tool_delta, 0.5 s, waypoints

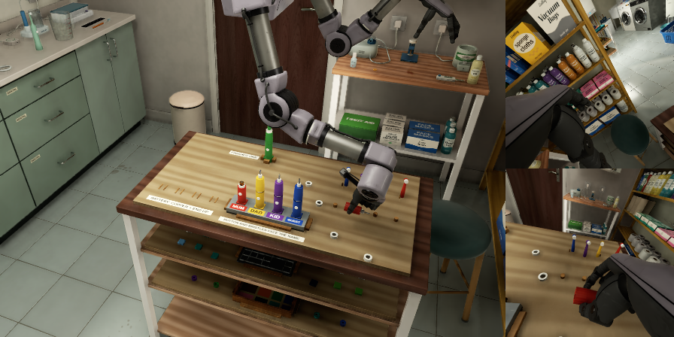R 305 857 1005, -32 93 16, 63 9 77, 11, tips 14 28 124, 22 64 125, 5 45 62, -12 43 55, -28 40 51. L 619 492 1468, 0 100 0, -94 0 35, 96, tips 15 12 123, 26 -105 124, 5 -106 125, -16 -106 122, -40 -102 103. Base. Camera 953, 0 58 82, 100 0 0

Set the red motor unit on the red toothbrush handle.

R499500499500500500489t506524492i498476490m500500500r500500500l500500500 L501499500500500500500 B363552500
